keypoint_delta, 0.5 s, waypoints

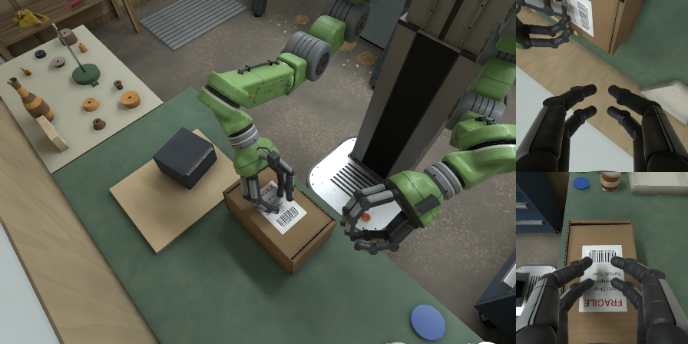R 9 626 302, 39 79 -48, -74 -5 -67, 26, tips 18 -21 147, 18 21 147, -18 21 146, -18 -21 146. L 141 534 192, -83 41 -37, 55 58 -60, 16, tips 18 16 147, 18 -16 146, -18 -15 146, -18 16 146. Base. Camera 1610, -4 86 51, 100 5 0

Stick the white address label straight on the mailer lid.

R514497482500499501500499501t500500500i500500500m500500501r500500500 L507496489504503496499498501i500500500m500500500r500500500 B500500500
